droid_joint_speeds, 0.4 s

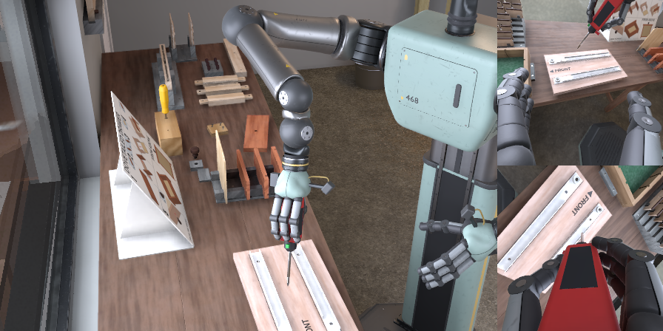R joints 109 36 -111 116 -59 -5 152, 541 -90 226, 30 22 -93, 90 26 35, 36, tips 0 -25 144, 23 24 147, 0 29 146, -23 28 146. L joints -17 47 24 139 -67 3 157, 419 186 251, 46 -75 -48, -81 -57 12, 126, tips 0 76 145, 23 -74 147, 0 -74 147, -23 -74 147. Torso joints 785. Base. Camera 1474 696 1204, -60 -59 -55, -69 72 -2

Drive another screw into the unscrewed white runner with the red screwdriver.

[-0.07, 1.23, -0.13, 0.53, 0.65, -0.46, -0.94, 0.83, 0.000, 0.000, 0.000, 0.000, 0.000, 0.000, 0.000, 0.000, 0.000, 0.000, 0.000, 0.000, 0.00, 0.00, 0.00, 0.00, 0.00, 0.00, 0.00, 0.00, 0.000, 0.000, 0.000, 0.000, 0.000, 0.000, 0.000, 0.000, 0.000, 0.000, 0.000, 0.000, 0.000, 0.000, 0.000, 0.000]
